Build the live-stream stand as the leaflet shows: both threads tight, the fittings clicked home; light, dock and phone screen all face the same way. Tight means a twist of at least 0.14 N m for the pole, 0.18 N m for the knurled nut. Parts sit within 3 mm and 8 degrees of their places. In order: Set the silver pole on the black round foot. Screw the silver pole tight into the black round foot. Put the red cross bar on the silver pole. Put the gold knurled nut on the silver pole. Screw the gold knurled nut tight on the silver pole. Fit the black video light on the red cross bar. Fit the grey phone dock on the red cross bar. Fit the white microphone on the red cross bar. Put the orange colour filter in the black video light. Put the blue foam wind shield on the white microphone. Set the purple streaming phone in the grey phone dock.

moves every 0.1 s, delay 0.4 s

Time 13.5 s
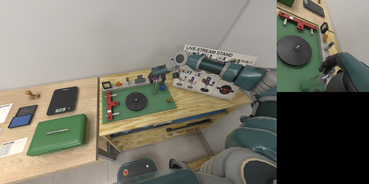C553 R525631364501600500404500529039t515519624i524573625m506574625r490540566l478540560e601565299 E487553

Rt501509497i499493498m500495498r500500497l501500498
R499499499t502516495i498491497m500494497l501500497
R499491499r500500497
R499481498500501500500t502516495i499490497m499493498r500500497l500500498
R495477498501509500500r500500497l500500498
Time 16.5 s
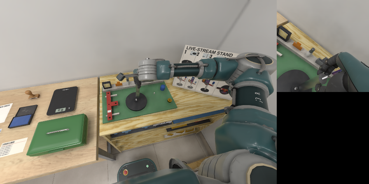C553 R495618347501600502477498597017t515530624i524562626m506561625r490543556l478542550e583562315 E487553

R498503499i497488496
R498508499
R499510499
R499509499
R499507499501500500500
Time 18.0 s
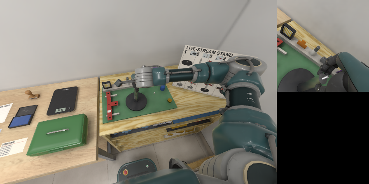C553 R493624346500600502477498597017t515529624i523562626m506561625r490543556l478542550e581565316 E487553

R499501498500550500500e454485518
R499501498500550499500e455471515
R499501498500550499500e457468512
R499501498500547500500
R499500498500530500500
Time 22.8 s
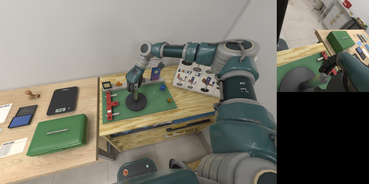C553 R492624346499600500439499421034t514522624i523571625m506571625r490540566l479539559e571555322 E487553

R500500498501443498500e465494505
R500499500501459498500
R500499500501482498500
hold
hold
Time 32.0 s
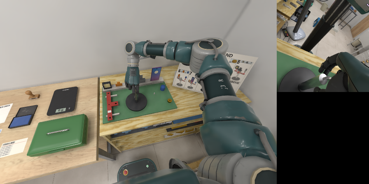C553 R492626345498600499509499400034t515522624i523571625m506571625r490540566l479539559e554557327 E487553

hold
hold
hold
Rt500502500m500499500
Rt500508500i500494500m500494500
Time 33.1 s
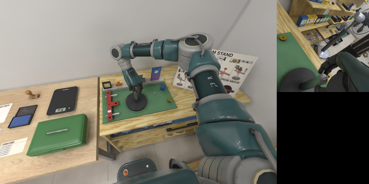C553 R493625346500600499560499420024t515527624i523567625m506567625r490540566l479539559e543554329 E487553

Rt500506499i500499500m500499500
Rt501512497i499497498m500497498r500500498l500501498
R499500499500501500500t501516496i499495498m499495497r500500497l501500497
R499500498500519501500t501513496r500500497l501500497
R500500498501541501500t501513497i499493499m500494498r500500497l501501497e520504498
R500500498500554501500i499493498r500500497l501501498
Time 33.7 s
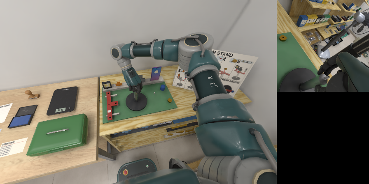C553 R493625346500600499560499420020t515528624i524563625m506563625r490540566l479539559e543554329 E487553

R500499498500557500500r500500497l500500498
R499500498500557500500r500501497l500500498
R499500498500557501500
R499500498500557501500
R500500498500557501500t503513496r500501498l500501498
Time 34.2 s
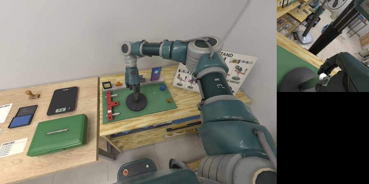C553 R493625346499600500505500400018t514529624i524562625m506562624r490540561l479540555e551556328 E487553

R499500498501557501500
R499500498501555501500
R499500498501547501500t504513497r499501499l500501499e521463484
R499500498500538501500
R499500498500532500500e502464493
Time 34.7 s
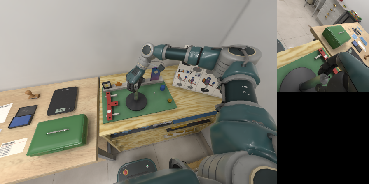C553 R493625346500600500416500445018t514530624i524562625m506563625r490541557l479540552e574559320 E487553

R499500498501529500500
R500500498501527500500e494472497
R499500497500525500500e498487498
R499500497500524500500e503505499
R499500497500524500500e509519499
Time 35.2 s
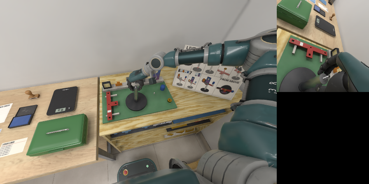C553 R492625346500600499402500518018t515530624i524563625m506563625r490542556l478542551e584544313 E487553

R499500497500525500500e509527500
R499501497500534500500e503533504
R499500498501544500500
R498500498501552500500
R498500498501555500500e464510523
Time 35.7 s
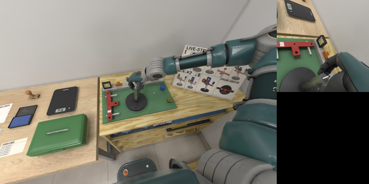C553 R493625346500600499419501559018t515530624i524563625m506563625r490542556l478542551e584540312 E487553

R498500499500557500500
R498500499500558500500e450508523
R499500499500558499500
R499500499500557499500e451504516
R499501499499557499500e452485511
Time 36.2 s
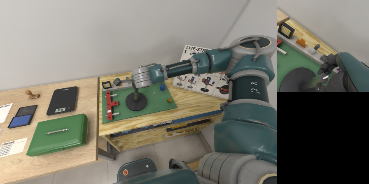C553 R493625346499600499492500600018t515530624i524563625m506563625r490542556l478542551e577551319 E487553

R499501498500557499500e453471506
R499499498500541499500e466478502
R499499499499519499500
hold
hold
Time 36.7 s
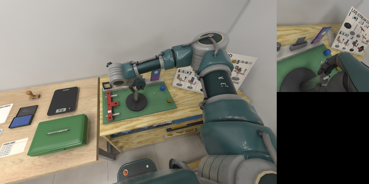C553 R493626346499600499582501557018t515530624i524563625m506563625r490542556l478542551e552552328 E487553

Rt502509498i499496499m500496499r500501500
Rt500502500i500499500m500499500r500501500
Rt500499500i500501500m500501500r500499500
Rt500499500i500501500m500502500r500499500
Rt500498500i500502500m500502500
Rt500498500i500503500m500503500
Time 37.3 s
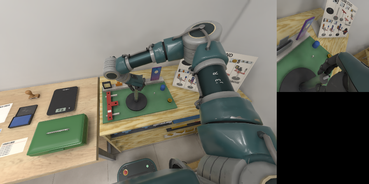C553 R493625346500600499594500533019t515529625i524563625m506563625r490543556l478542551e544546328 E487553

Rt500494500i500506500m500506500r500499502l500499501
Rr500498503l501498505
Rr500499506l500499504
Rl500499503
R499499498500493500500t501500500i500501500r500500503l501499504
R499500499500472500500r500500502l501499504
R500500499500453500500r500500502e523487495
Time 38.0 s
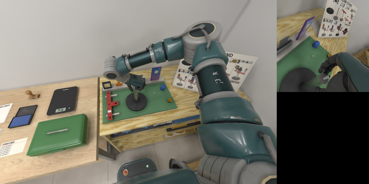C553 R493625346500600499594500533033t514522625i524570625m507571625r490540559l478540554e544546328 E487553

R500499498501445500500r500500502
R500499498501443500500r500500502l500500501e538487489
R499500498500443499500
R499499498500443499500e548493482
R499499498500443500500e554504478
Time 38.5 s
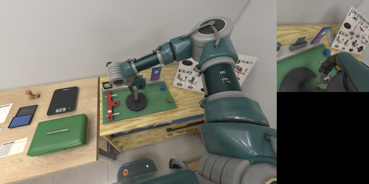C553 R493626346500600499569501572034t515522625i524571625m507571625r490540564l479539559e549544327 E487553

R499499498500444500500
R500500499500449500500
R499500499499453501500
R499500500499461501500
R499498500500472501500e498482495
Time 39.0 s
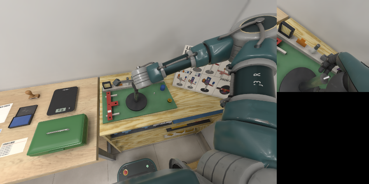C553 R493625346501600499472501596034t515522625i524571625m507571625r490540566l478539560e572539319 E487553

R499498500500478501500
R499499500500480501500e495487499
R499500500500480500500e501505501
R499500499500478500500e511524501
R499500499500475500500e516539501
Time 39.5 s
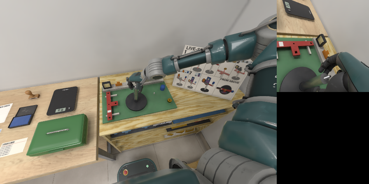C553 R492625345501600500416501554034t515522625i524571625m507571625r490540566l478539560e581535313 E487553

R500500498500472500500
R500500498500470500500
R499499498500465500500
R498499498500457500500
R498500498500450500500e471517519
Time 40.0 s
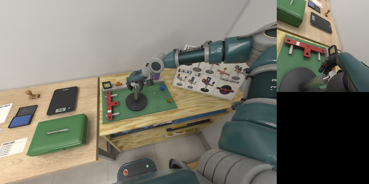C553 R492625346500600500401500516034t515522625i524571625m507571625r490540566l478539560e583540313 E487553

R499500499500445500500
R499499499501443500500e455509522
R499500499500443499500
R499500499501443499500e450502517
R500500499501443498500
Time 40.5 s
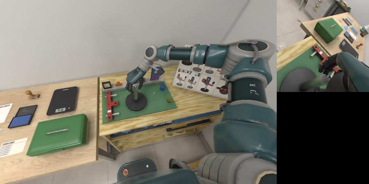C553 R492625346500600500417499444034t515522625i524571625m507571625r490540566l478539560e577554318 E487553

R500499499501443498500e456495509
R500500499501443498500
R500499500501449498500e471493503
R500500500501470498500
R500500500501490499500
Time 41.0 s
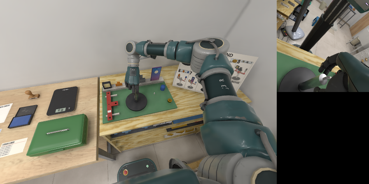C553 R493625345498600499507499400034t515522625i524571625m507571625r490540566l478539560e555556327 E487553

R500500499
hold
Rt500505500i500497500m500496500
Rt500506500i500491500m500491500
Rt500506500i500490500m500495500
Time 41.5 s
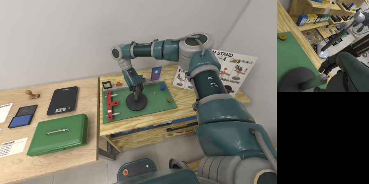C553 R493625346499600499560499420034t515522625i524571625m507571625r490540566l478539560e543554329 E487553

Rt500505500i500495500m500495500
Rt500501500i499500500m500499500
Rt500505498i499499499m500498499
Rt501509497i499496498m500497498r500500497l501500497
Rt501510497i500495498m500496498
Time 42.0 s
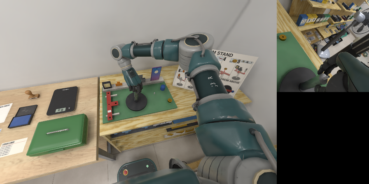C553 R493625346499600499560500420021t515527625i524563625m507564625r490540566l478539560e543554329 E487553

R499499498500507500500i500495499r500500497
R500499498501527500500r500500497l501501497e512504499
R500499499501547500500
R500500499500556501500t501509498r500500497
R500499498500557501500t502511497i499495499m499496499r500501497l500500498
R500499498500557501500t503512497i498494499l500500498
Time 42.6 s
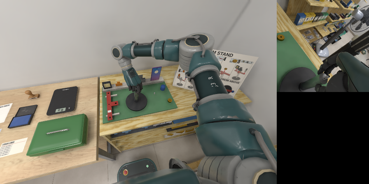C553 R493625346499600499553500415019t515529624i524563625m507563624r490540562l479539557e544554329 E487553

R500499498500558501500t504513496i498494498m500495498r500501498l500500498
R500500498500558501500r500501498l500501498
R500500498500557501500t504514496i499493498m500494498
R500499498500556501500r500501499l500501499
R500499498501553501500
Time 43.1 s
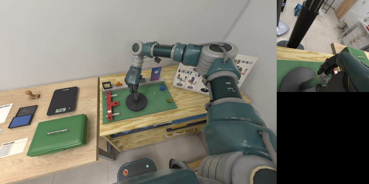C553 R493626346500600500456500410018t514530624i524563625m506562625r490541558l479540553e562559325 E487553

R499500498501543501500
R499500498501534501500t504513497i499492498r499501499l500501500e503451493
R499500498500530500500
R500499498500531499500
R500500497500528500500e496477497
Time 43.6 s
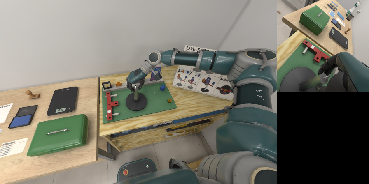C553 R493626346500600500401500488018t514530624i524563625m506562625r490542556l478541551e584558314 E487553

R500500497500526500500e505500497
R499500497500525500500e507516499
R499500497501525500500e510524499
R499500497501532500500e505534502
R499500497500542500500e499540506
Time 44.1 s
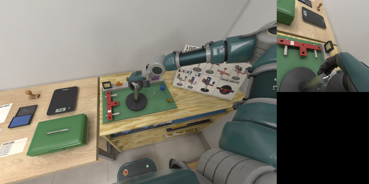C553 R493625346500600499408500540018t514530624i524562625m506562625r490543556l478542551e584538312 E487553

R499500498500551500500
R498500498501555500500
R498500498501557499500e456511526
R498500498500558499500
R498500499500558499500
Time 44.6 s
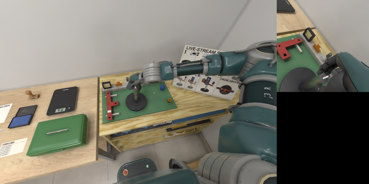C553 R493625346500600499448501585017t515530624i524563626m506562625r490543556l478542551e586552313 E487553

R499500499500557499500
R499500498500557499500
R499500498499557499500
R499500499500547499500
R499499499500525499500
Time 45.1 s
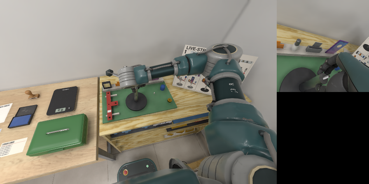C553 R493625346499600499547501588017t515530624i524563626m506562625r490543556l478542551e565560325 E487553

R499499499500508500500
Rt505513496i498491497
hold
hold
hold
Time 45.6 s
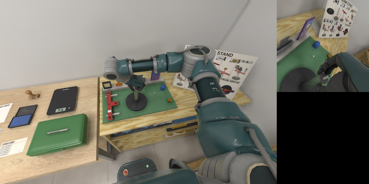C553 R493625346500600500594500533017t515530624i524563626m506562625r490543556l478542551e549563328 E487553

hold
Rt502508498i499495498m500497499e500493500
Rt500501500i500499500m500499500
Rt500499500i500501500m500501500
Rt500499500i500502500m500502500
Rt500498500i500502500m500502500
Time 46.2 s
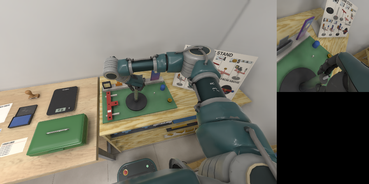C553 R493625346500600500595501533018t515530624i524563625m506562625r490543556l478542551e548563328 E487553

Rt501497500i500502500m500503500
Rt500494500i500506500m500507500r500498502l500499501
Rt500496500r500498506l501498505
Rr500500505l500499503
Rr500500503l501499505
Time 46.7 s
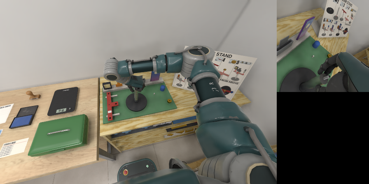C553 R493627346499600499595501533023t515527624i524565626m506565625r490543556l478542551e548563328 E487553

R500500498500490499500r500500502l501499504e503492501
R500500499500468499500r500500502
R500498499500450500500r500500502l500500502e527481495
R500497498500444500500r500500502
R500500498500443500500r500500502l500500501
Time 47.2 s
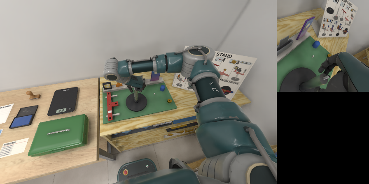C553 R493627346500600499594501534033t515523624i524571626m506571625r490541561l478540556e548563328 E487553

R499502498500443499500e547490483
R499499499500443500500r500500501
R498499498500443500500r500499501e549493475
R499498499500445500500
R499499499500450501500
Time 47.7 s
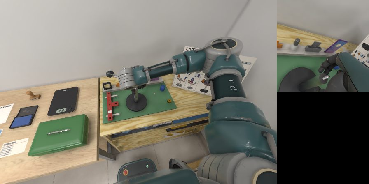C553 R493627346500600499530501595034t515523624i524571626m506571625r490541565l478539559e563555325 E487553

R499500499500455501500e523491483
R499500500500461501500
R499499500500468501500
R499499500500472501500
R500499500500473500500e497493501
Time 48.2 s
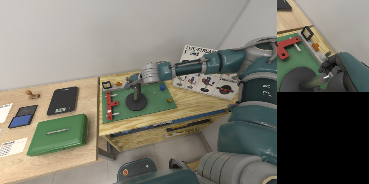C553 R493626346501600499438501578034t515523624i524571626m506571625r490540566l478539559e584550314 E487553

R499499500500472500500
R499499500500470500500
R499500499500470500500
R499499498500469500500e495519506
R499500498500461500500
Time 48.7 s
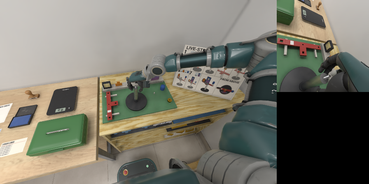C553 R493625346501600500405501532034t515523624i524571626m506571625r490540566l478539559e586544312 E487553

R499500498500453500500e477517516
R498500498500447500500
R498499499500444500500e458508522
R499500499500443499500
R499499499501443499500
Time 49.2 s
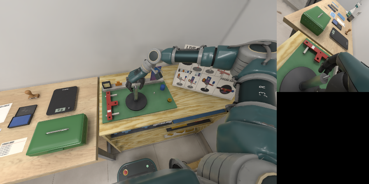C553 R493625346500600500405500470034t515523624i524571626m506571625r490540566l478539559e583552315 E487553

R499500498501443498500e451501515
R499500498501443498500
R500499499501442498500e459496508
R500500499500443498500e464493505
R500499499501459498500
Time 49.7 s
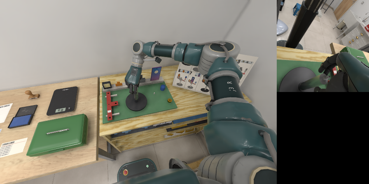C553 R493625346498600500475499403034t515523624i524571626m506571625r490540566l478539559e562558325 E487553

R500500499501482498500
R501499500501496499500
hold
R499500499
hold
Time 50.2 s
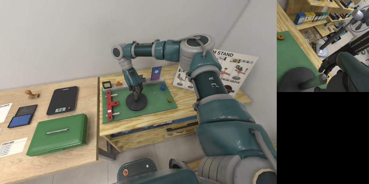C553 R493625345499600499559500420034t515523624i524571626m506571625r490540566l478539559e545555329 E487553

hold
R499500498
hold
hold
Rt500501500i500498500m500499500
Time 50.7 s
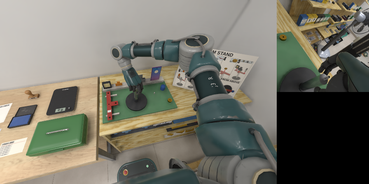C553 R493625346499600499560500420034t515523624i524571626m506571625r490540566l478539559e544555329 E487553

Rt500505500i500495500m500494500
Ri500495500m500490500
Rt500505500i500494500m500495500
Rt500505500i500494500m500495500
Rt500500499i500497500m501500500
Rt501505499i499498499m500497499r500500499
R499500499t501511497i499496498m500495498r500500497l501500497
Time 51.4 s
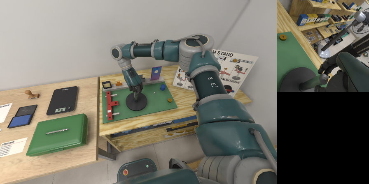C553 R493625346499600499560500420023t515527624i524566626m506564625r490540566l478539559e544555329 E487553

Rt501515496i499495498m499494497
R499499499500516500500t501513496i499494498r500500497
R499499498500539500500t501513496i499493498m500493497r500500497l501501498e517506498
R500499498500553501500t501513497m500494498l501501498
R500499498500557501500r500500497l500500498
R499499498500557501500l500500498e542502491
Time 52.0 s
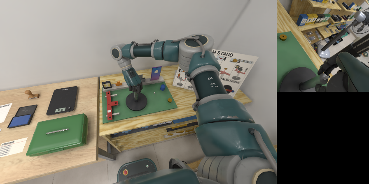C553 R493625346499600499560500420018t515529624i524563625m506562625r490540563l479539557e543555329 E487553

R499499498500557500500r500501497l500500498
R499500498500557500500
R499500498501557501500t503513496r500501498l500501498
R499500498501557501500
R499500498501556501500
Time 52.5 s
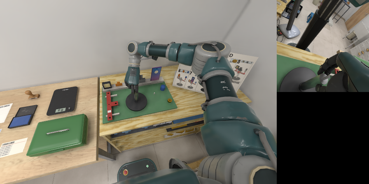C553 R492626346499600500476500403018t514530624i524562625m506562625r490540560l479540554e559558326 E487553

R499499498500548501500r500501499l500501499e524471483
R499499498500538501500e511463489
R499500498501531500500
R499500498501529500500r499502499
R499499497501528500500e497478497
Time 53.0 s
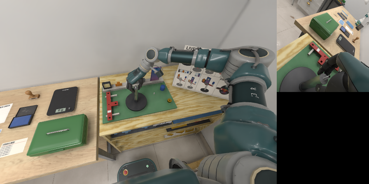C553 R492626346501600500404501472017t514530624i524562625m506562625r490541557l478541552e582557316 E487553

R499500497500526500500e502490497
R499500497500526500500e506509498
R499500497500526500500e508523499
R498500497501529500500e506530501
R499500497501538500500e499530505
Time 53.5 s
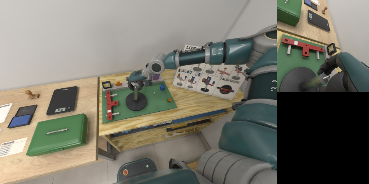C553 R492625346501600500405501532018t514530624i524562625m506562625r490543556l478542551e584540312 E487553

R499500498501547500500
R498500498501553500500
R498500498500556500500e460509524
R498500498500557500500t504513497m500493498
R498499498500558499500e449509523
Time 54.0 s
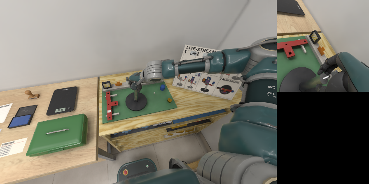C553 R492626346500600499435501576017t514530624i524563625m506562625r490543556l478542551e586550312 E487553

R498500498500558499500
R498500498500557499500
R499500498499557499500
R499500499499553499500
R499499499500534499500
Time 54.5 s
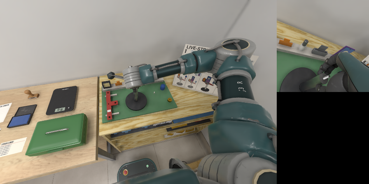C553 R492625346499600499530501595018t514530624i524563625m506562625r490543556l478542551e566556324 E487553

R499499498500513499500
hold
hold
hold
hold
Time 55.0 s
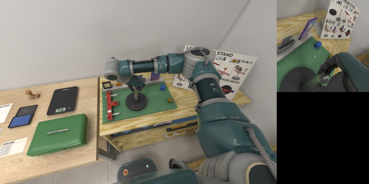C553 R493626346499600499594501535017t515530624i524563625m506562625r490543556l478542551e549564328 E487553

R499499499
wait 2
Rt502507498i499496499m500496498e500495500
Rt500499500i500499500m500499500
Ri500501500m500501500
Rt500499500i500502500m500502500
Rt500498500i500502500m500503500
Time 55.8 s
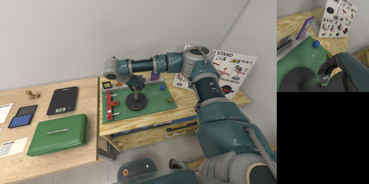C553 R493626346500600499594501533018t515530624i524563625m506562625r489543556l478542551e548564328 E487553

Rt500497500i500503500m500503500
Rt500494500i500506500m500508500r500498504l500499503
Rt500496500m500506500
Rr500498507l501498506
Rr500500504l501499503
R499499499500488500500r500500504l500500503e505490500
